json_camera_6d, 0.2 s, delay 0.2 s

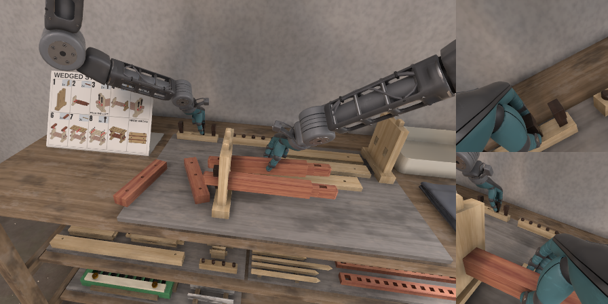R 123 33 768, -37 78 51, 6 -52 85, 25, tips 15 27 124, 23 67 125, 6 67 125, -10 43 56. L -108 -90 1065, 12 85 51, -12 52 -85, 0, tips 15 -36 123, 17 -56 126, 6 -44 71, -10 -40 62. Base. Camera 544, 4 -85 -52
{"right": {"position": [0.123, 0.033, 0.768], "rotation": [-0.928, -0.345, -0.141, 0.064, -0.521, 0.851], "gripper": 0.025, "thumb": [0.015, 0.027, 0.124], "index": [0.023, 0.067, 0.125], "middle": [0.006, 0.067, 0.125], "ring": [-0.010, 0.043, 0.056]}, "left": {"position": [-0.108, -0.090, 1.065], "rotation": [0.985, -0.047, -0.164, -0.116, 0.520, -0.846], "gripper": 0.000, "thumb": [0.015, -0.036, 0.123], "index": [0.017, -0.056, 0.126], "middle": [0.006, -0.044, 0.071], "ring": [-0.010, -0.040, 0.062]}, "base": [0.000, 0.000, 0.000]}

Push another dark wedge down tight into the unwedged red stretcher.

{"right": {"position": [0.123, 0.033, 0.767], "rotation": [-0.928, -0.345, -0.141, 0.064, -0.520, 0.851], "gripper": 0.010, "thumb": [0.017, 0.042, 0.120], "index": [0.022, 0.058, 0.122], "middle": [0.006, 0.061, 0.123], "ring": [-0.010, 0.043, 0.056]}, "left": {"position": [-0.107, -0.098, 1.059], "rotation": [0.985, -0.047, -0.164, -0.116, 0.519, -0.847], "gripper": 0.000, "thumb": [0.016, -0.048, 0.120], "index": [0.018, -0.042, 0.120], "middle": [0.006, -0.044, 0.066], "ring": [-0.010, -0.041, 0.058]}, "base": [0.000, 0.000, 0.000]}
